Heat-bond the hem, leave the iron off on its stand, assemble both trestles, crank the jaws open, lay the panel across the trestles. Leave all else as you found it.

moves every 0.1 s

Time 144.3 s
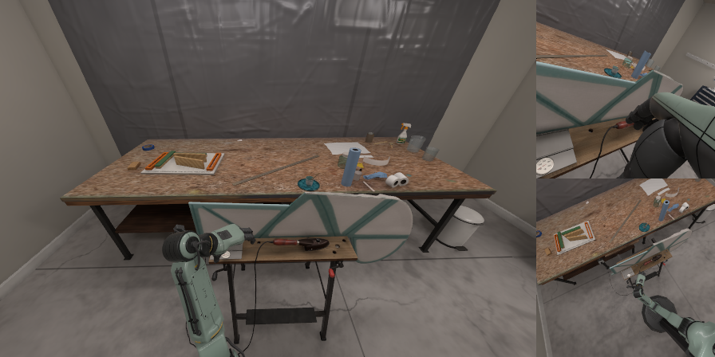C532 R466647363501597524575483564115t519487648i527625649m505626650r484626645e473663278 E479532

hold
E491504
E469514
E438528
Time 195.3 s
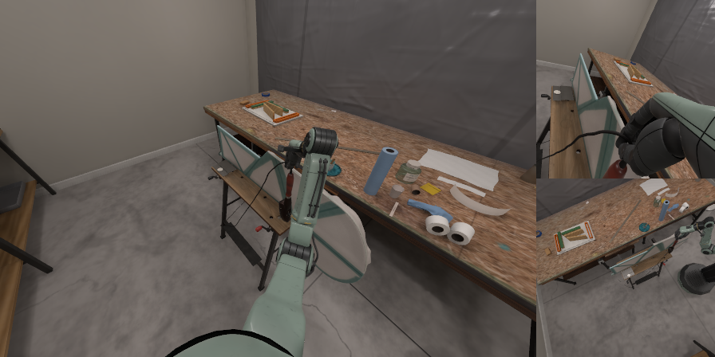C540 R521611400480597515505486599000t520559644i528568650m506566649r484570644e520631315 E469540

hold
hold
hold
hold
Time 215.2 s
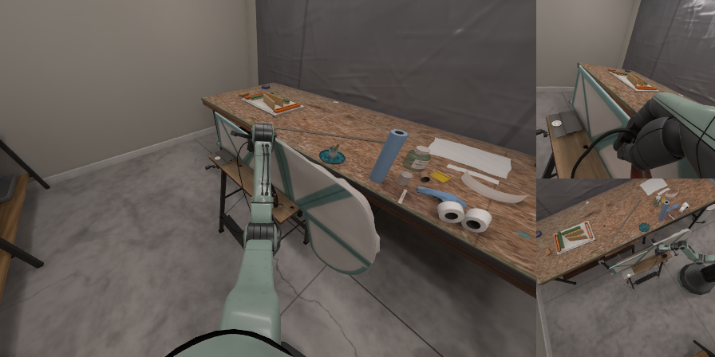C540 R479613440469590530520476595000t519556647i530563651m505561648r484558646e495623325 E469540

Re500504503
hold
hold
R501500499
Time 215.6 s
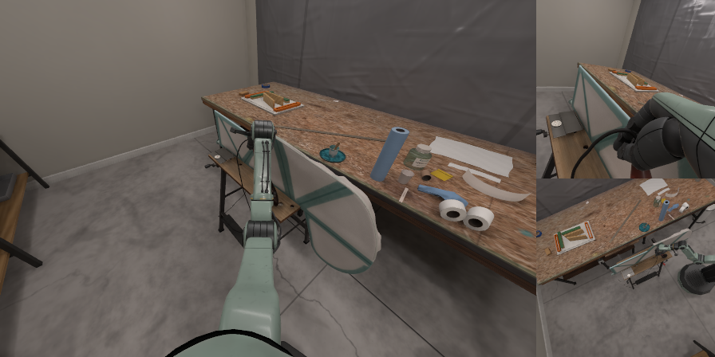C540 R479611440469590530520476595000t519556647i530563651m505561648r484558646e495622326 E469540

hold
hold
hold
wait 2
R496505504
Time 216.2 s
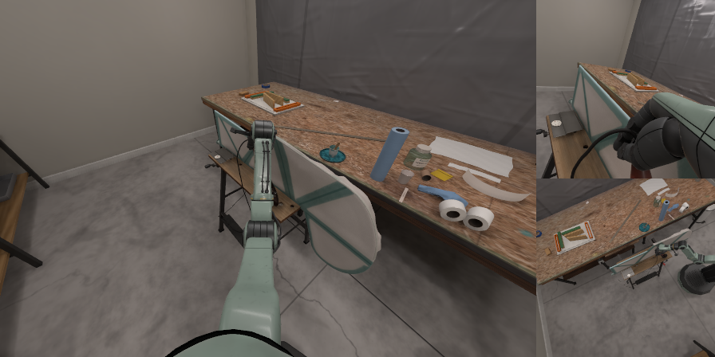C540 R479611440469590530520476595000t519556647i530563651m505561648r484558646e495622326 E469540

R491511509501501501500
R489514512
R488514512501501501500
R488514512502501501500
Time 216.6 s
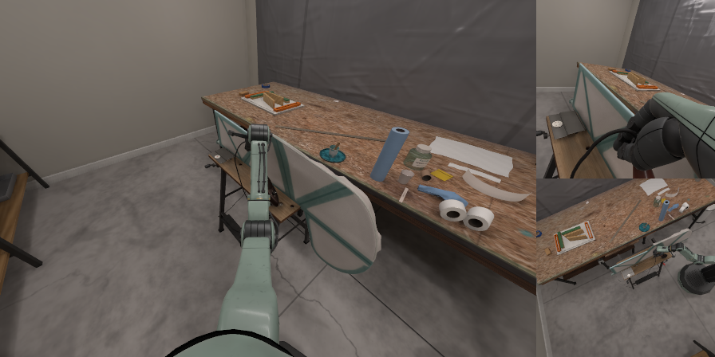C540 R475617445468590530522476595000t519556647i530563651m505561648r484558646e492622326 E469540

R489515512502501501500
R490516512502501501500
R490517513503501501500
R490518513502501502500
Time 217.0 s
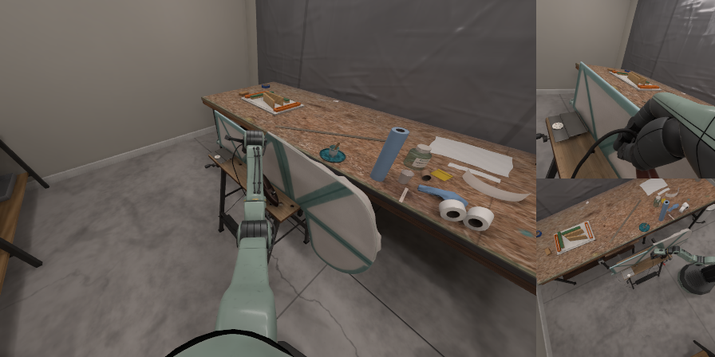C540 R471624450468589533523474594000t519556647i530563651m505561648r484558646e490622326 E469540

R490519512502501502500
R491518511
R492519510502501501500
R492519510503501502500
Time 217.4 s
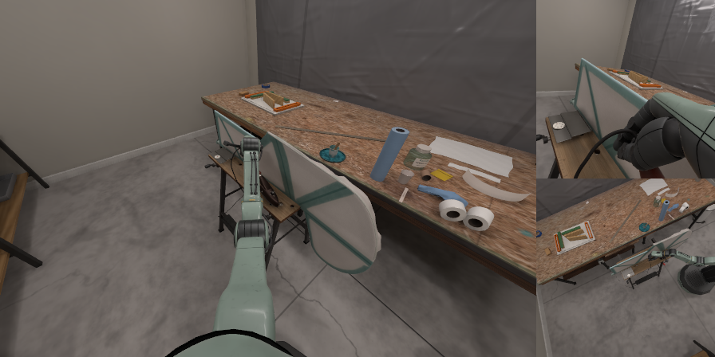C540 R467632456466588535525473593000t519556647i530563651m505561648r484558646e488621326 E469540

R492520510503501502500
R493520509502501501500t505529485
R493519508502501501500
R494519507502502501500
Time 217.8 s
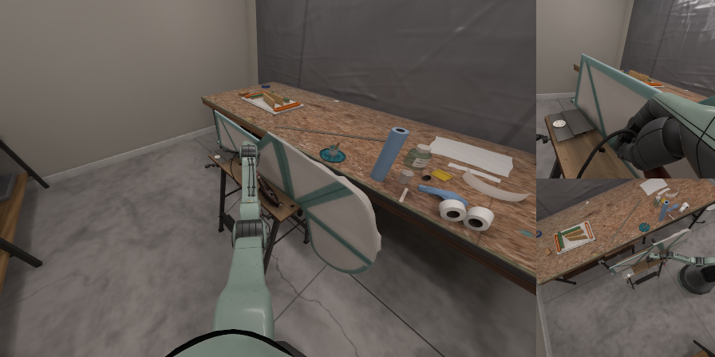C540 R463641460465586537527471592000t519556647i530563651m505561648r484558646e486621326 E469540

R495518507502502501500
R495517506502501502500
R496516505
R497514504
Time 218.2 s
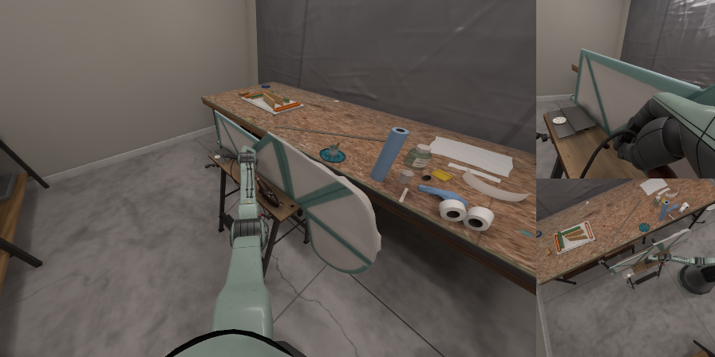C540 R461650463464585539529470591000t519556647i530563651m505561648r484558646e485620327 E469540

R497512503502501501500
R498511502
R498512502
R498511503501501501500
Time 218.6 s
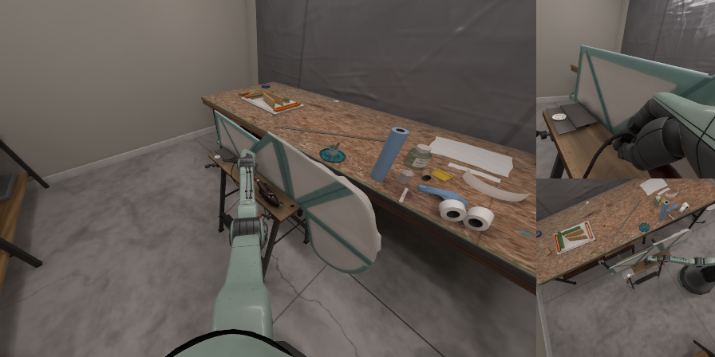C540 R460655464464584541530469590000t519556647i530563651m505561648r484558646e485620327 E469540

R498512502
R498511501501500501500
R499508501
R500504501
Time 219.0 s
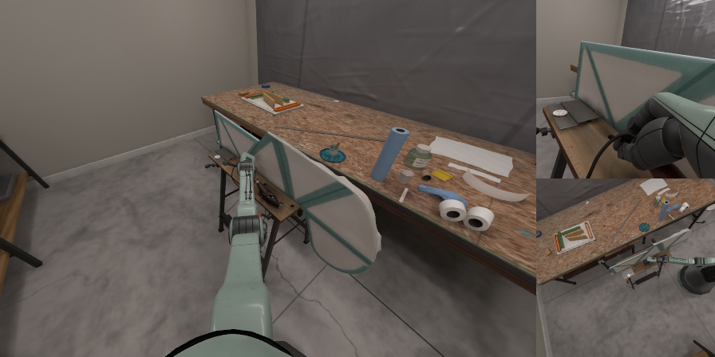C540 R459660465463583542531468590000t519556647i530563651m505561648r484558646e484618328 E469540

hold
hold
hold
hold
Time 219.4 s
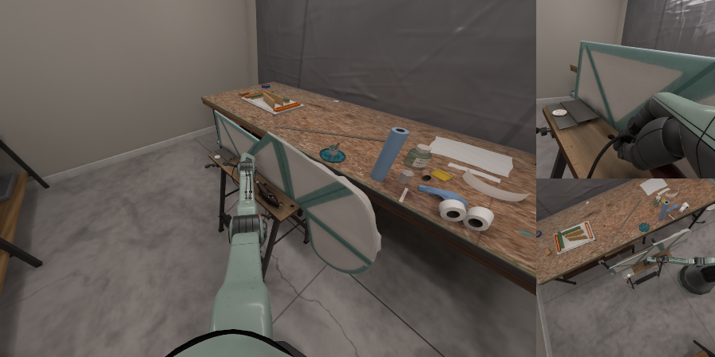C540 R459660465463583542531468590000t519556647i530563651m505561648r484558646e484618328 E469540

hold
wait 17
R500502500t505528486
R500504500t503518492i496484493m501497499r500502500
R500505500t501499499i498497498m500503501r499507500
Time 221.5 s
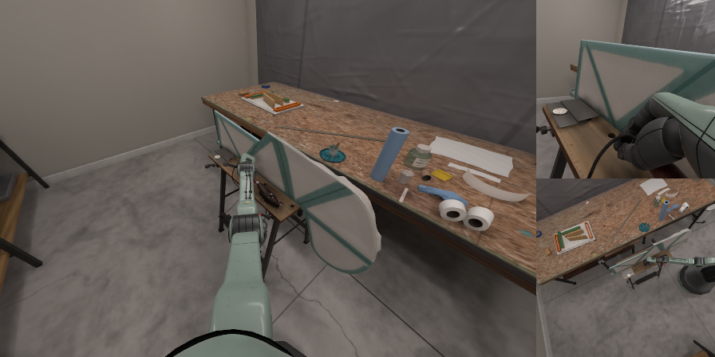C540 R459662465463583542531468590000t518555648i529563651m505562648r484559646e484618328 E469540

R500505500t501488501i498505499m500508502r500508500
Rt501487501i499510500r500509500
R500500499t501494502i499502500m500501501r500502500
Rt500497501i500501500m500501500r500502500
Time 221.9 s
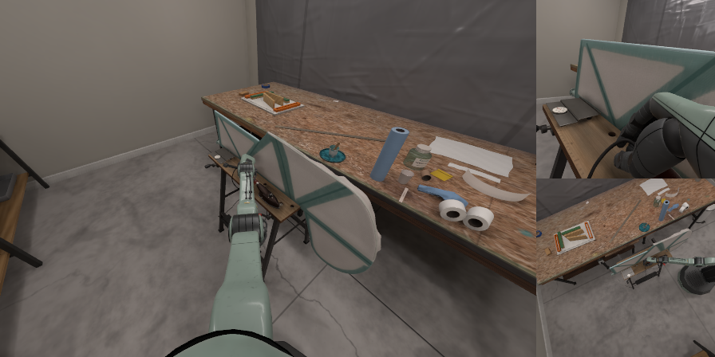C540 R459663465463583542531468590005t519544649i527569651m505567650r484568646e484617329 E469540

Rt500496500i500502499m500504500r500505500
Rt500492500i500507500m500508500r500509500
Rt500490500i500510500m500510500r500510500
Rt500489500i500511500m500511500r500511500
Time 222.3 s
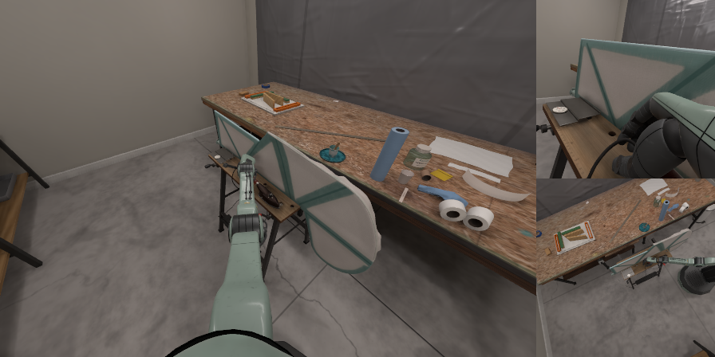C540 R459663465463583542531468590022t519536649i527577650m505577650r484578645e484617328 E469540

Rt500489500i500511500m500511500r500511500
Rt500489500i500511500m500511500r500511500
Rt500489500i500511500m500511500r500510500
Rt500490500i500510500m500510500r500509500
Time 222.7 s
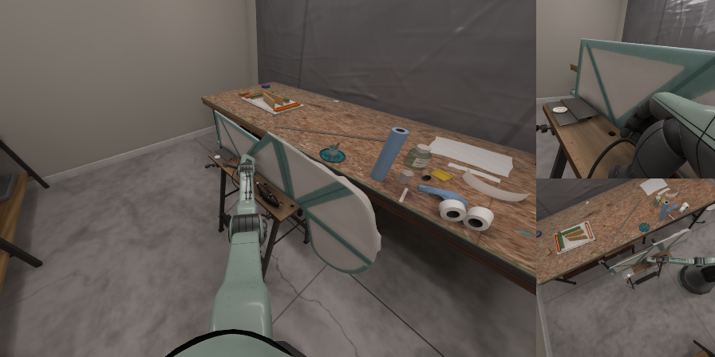C540 R459663465463583542531468590050t519522649i528591650m505592650r484592646e484617328 E469540

Rr500506500
hold
hold
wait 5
R500500501
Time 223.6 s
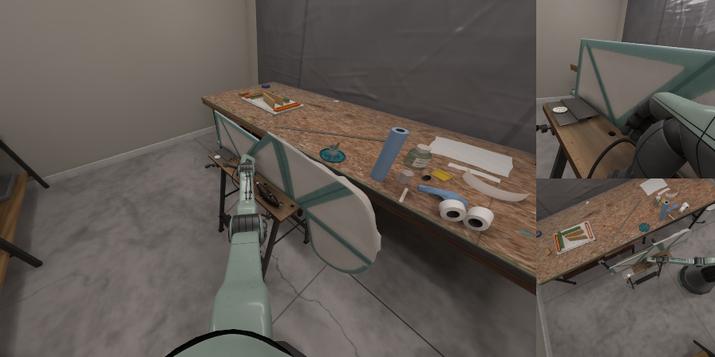C540 R459663465463583542531468590059t519517649i528596650m505596650r484596645e484617328 E469540

hold
hold
hold
R500499500
R500493500e500497499
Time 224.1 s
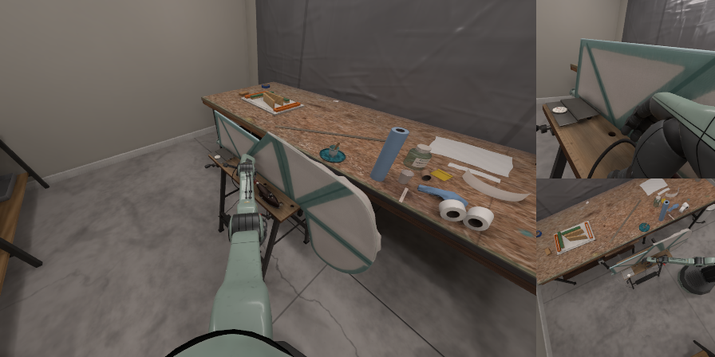C540 R459663466463583542531468590059t519517649i528596650m505596650r484596645e484617329 E469540

R500485500e500489499
R500478499e500483499
R500474499e500481499
R500477500e500481499
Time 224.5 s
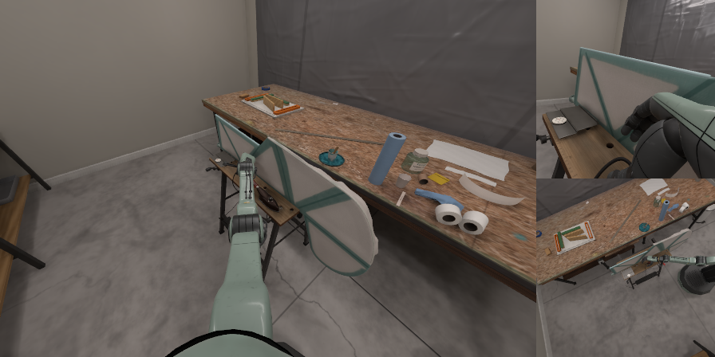C540 R459660466463583542531468590059t519517649i528596650m505596650r484596645e484619328 E469540

R500482500e500481500
R500481500e500481500
R500480500e500481500
R500481500e500481500
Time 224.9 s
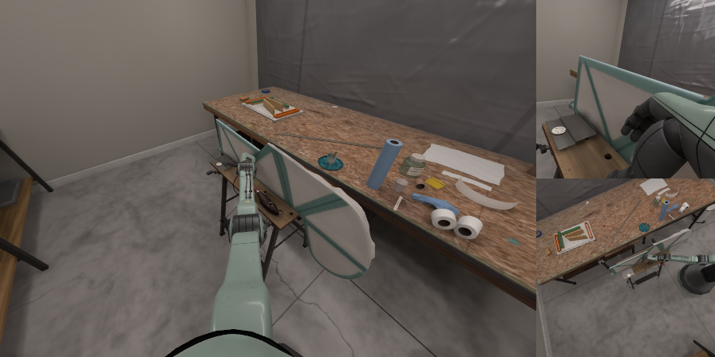C540 R459660466463583542531468590059t519517649i528596650m505596650r484596645e484618328 E469540

R500482500e500481500
R500482500e500481500
R500482500e500481500
R500486500e500480500
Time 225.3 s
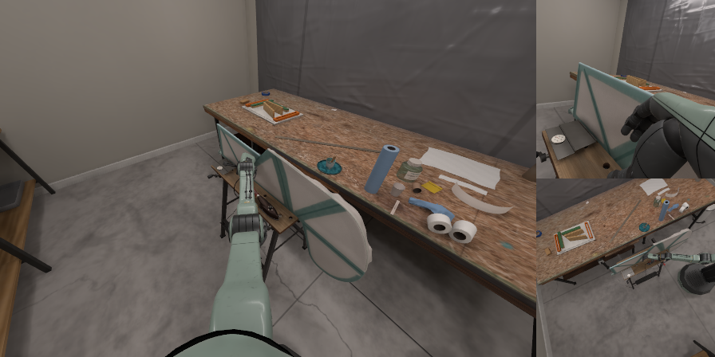C540 R459661466463583542531468590059t519517649i528596650m505596650r484596645e484618328 E469540

R500493500e500485500
Re500494500
hold
hold
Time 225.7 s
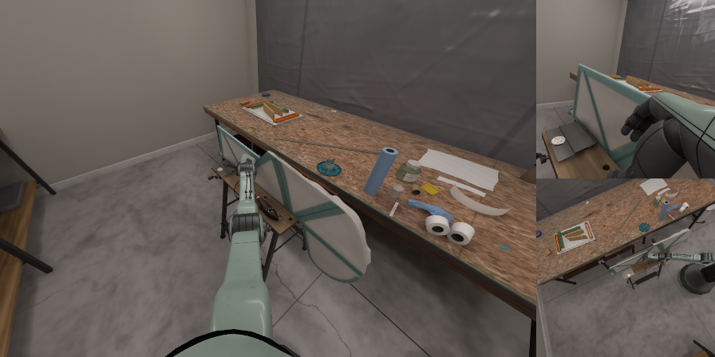C540 R459662466463583542531468590059t519517649i528596650m505596650r484596645e484617329 E469540

hold
R504501491499502498500m500499500
R509502482497504496500i500499500
R513504476496506495500t501498500i500502500m500501500r500502500
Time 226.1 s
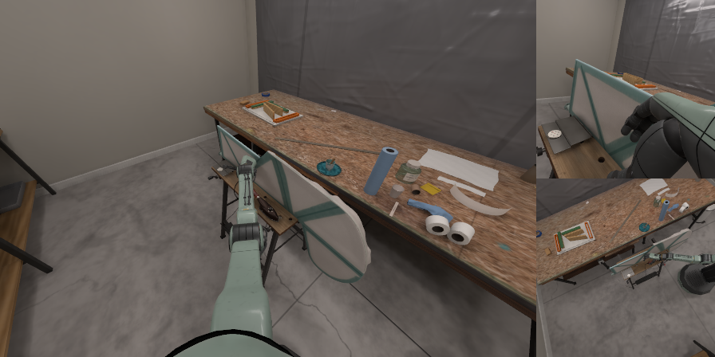C540 R462663460468585541533470589059t519517649i528595650m505595650r484596645e484624325 E469540

R515503472496507495500
R517505468494507494500t500499500i500501500r500501500
R520506464493508493500t500498500i500501500m500502500r500502500
R523507459493509492500r500501500
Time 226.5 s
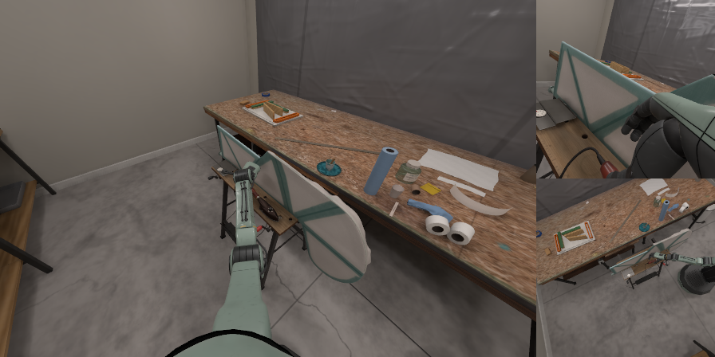C540 R471666445481591537541473587063t520515649i528597650m505598650r484598645e484637314 E469540

R524507456492510491500t500498500i500502500m500502500r500502500
R524507456491510490500r500501500
R524508456491510490500t500498500i500502500m500502500r500502500
R524508456491510491500
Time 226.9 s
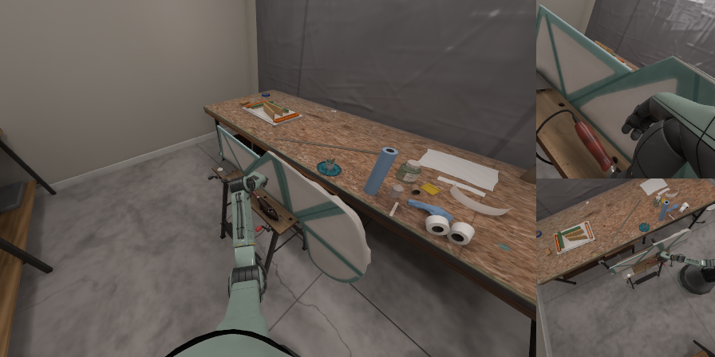C540 R482669426498596528551477583067t519513649i528599650m505600650r484600645e484648303 E469540

R523507458491509491500t500498500i500502500m500502500r500502500
R522507461492509492500
R517506471494507494500t500498500i500502500r500502500
R510504482495504495500m500501500r500501500
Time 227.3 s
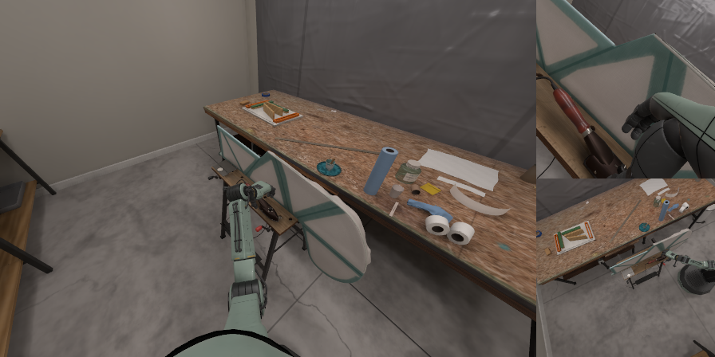C540 R491672411511598519558478579071t519511649i528601650m505601650r484602645e485653295 E469540

R505501491497502497500
hold
hold
hold
R498505504499501501500t500497500i500503500m500503500r500503500
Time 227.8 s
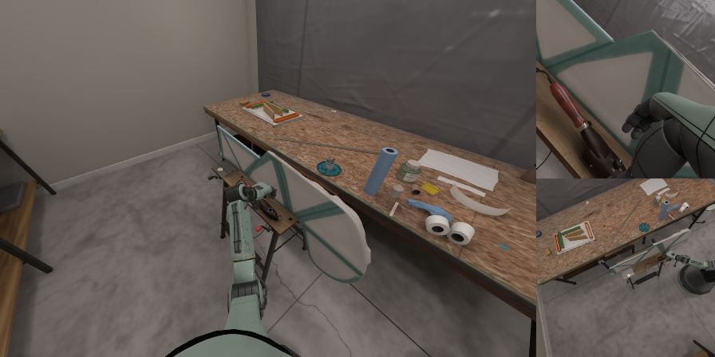C540 R492672409512598517558479579072t519511649i528602650m505602650r484602645e484654294 E469540

R497509508499502502500t500498500i500502500
R497510510499502503500t500495500i500504500m500505500r500505500
R497510510499502503500t500498500i500502500m500502500r500502500
R497510509500502502500t500495500i500505500m500504500r500504500
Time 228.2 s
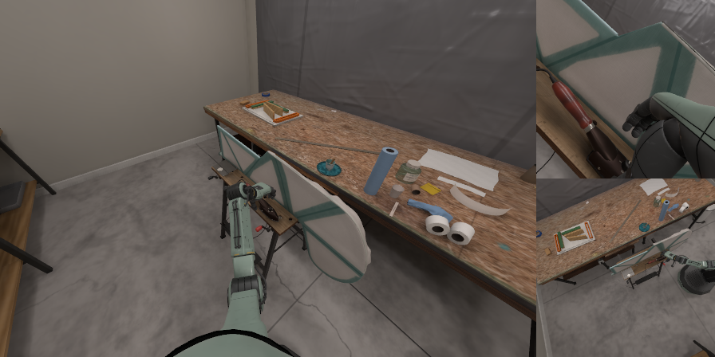C540 R491676413509598515561483577080t519507649i528606650m505606650r484607646e484651297 E469540

R497510509500502502500t500498500i500503500m500502500r500502500
R497510510500502503500t500495500i499505500m500505500r500505500
R498511510499502503500t500497500i499502500m500503500r500503500
R498513508t500495500i500504500m500504500r500504500
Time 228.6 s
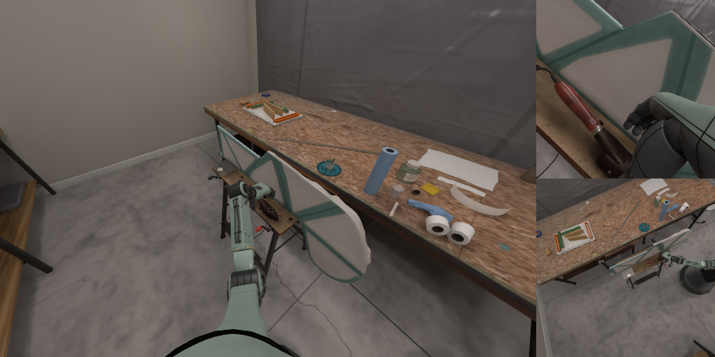C540 R490681417506599513564486575089t519502649i527610650m505610650r484611646e484649301 E469540

R499514506500501501500t500498500i500502500r500502500
R501516504
R502517503500500501500m501500500
R502517502i500499500m500499500
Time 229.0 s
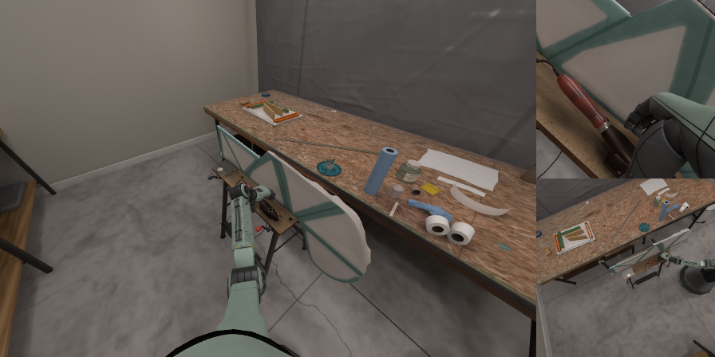C540 R490688419505599513565487575093t519500649i527612650m505613650r484613646e484648302 E469540

R502515502500500501500t500505500i500497500m500498500
R502513501498500502500t500498500i500501500m500499500
R501510500496500504500t500503500i500498500m500498500r500499500
R501508501496500504500t500499500i500501500m500501500
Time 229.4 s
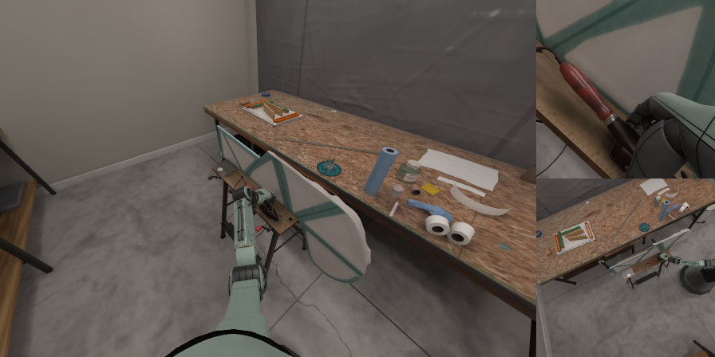C540 R490694420501600510565492575091t519501649i527611650m505611650r484613646e485647304 E469540

R501507501496499504500t500499500i500499500m500498500
R501504501t500501500i500497500m500497500r500496500
R502501501t500504500i500496500m500495500r500495500
R502499501500500500500t500508500i500496500m500495500r500495500
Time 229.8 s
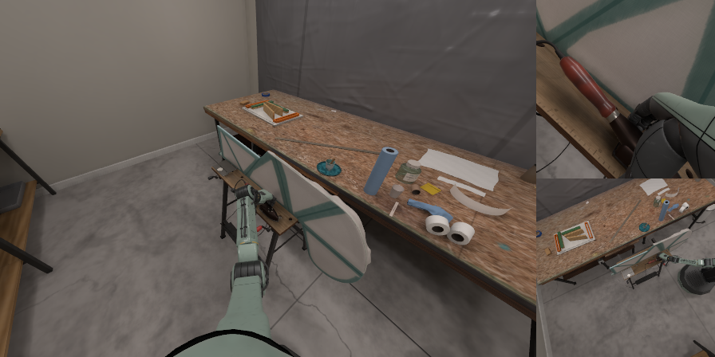C540 R491696420498600506565497576086t519503649i527608650m505608650r484609646e486645305 E469540

R502499502t500503500i500496500m500495500r500495500
R502499502t500504500i500496500m501500500r500495500
R502500501i500496500m500501500r500495500
Ri500496500m500502500r500496500
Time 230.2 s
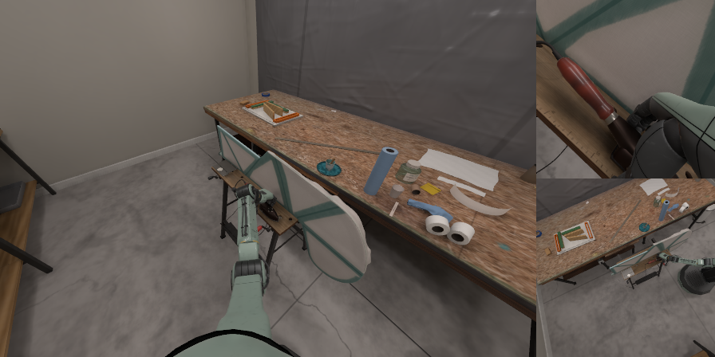C540 R491696421498600506565497576077t519508649i527603650m506606650r484603646e486645306 E469540

R500500500t500502500i500496500
Rt500502500i500496500r500497500
Rt500502500i500495500r500495500
Rt500503500i500501500r500495500
Rr500495500
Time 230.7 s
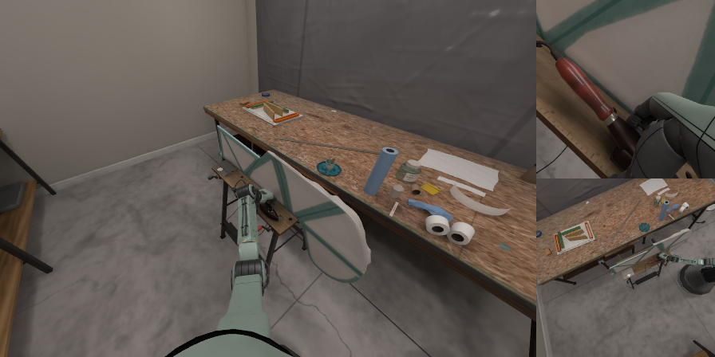C540 R491696421498600506565497576072t519511649i527599650m505606650r484597646e486645306 E469540

Rt500503500r500501500
Rt500503500r500501500
hold
Rt500503500
Rt500503500
Rt500503500
Rt500503500
Rt500503500
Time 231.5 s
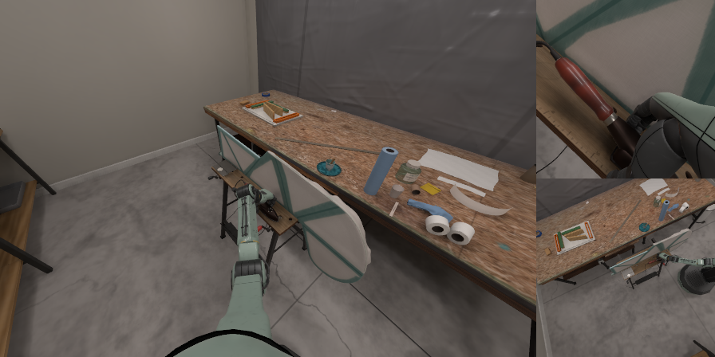C540 R491696421498600506565497576066t520518649i527601650m505606650r484598646e486645306 E469540

Rt500503500
Rt500503500
Rt500503500
Rt500503500
Rt500503500
Rt500503500
Rt500503500
Rt500503499
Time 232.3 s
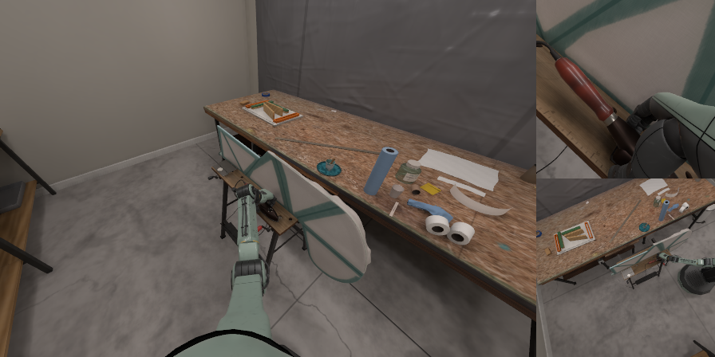C540 R491696421498600506565497576059t520525649i527601650m505606650r484598646e486645306 E469540

Rt500503499
Rt499503500
Rt499501500
Rt500501500
Rt500502500
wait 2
Rt500502500
hold
Rt500502500
Rt500503499i500497500m500498500
Rt501516495i500490499m500494499
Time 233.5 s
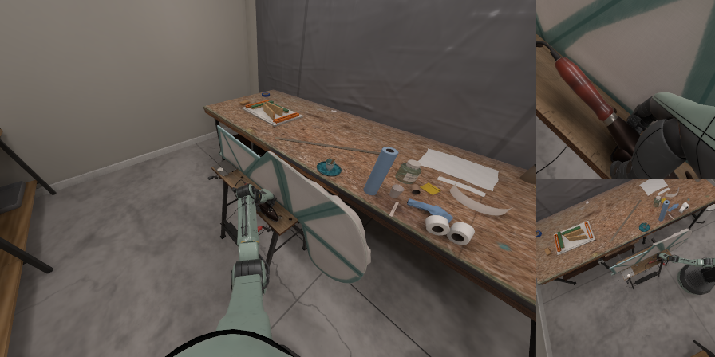C540 R491696421498600506565497576053t520531649i527600650m505606650r484598646e486645306 E469540

Rt503527491i500483498m500491499r500499500
Rt503529490i500483498m500492499r500497499
Rt503527491i499485498m500489499r501493499
Rm501488499r501492499
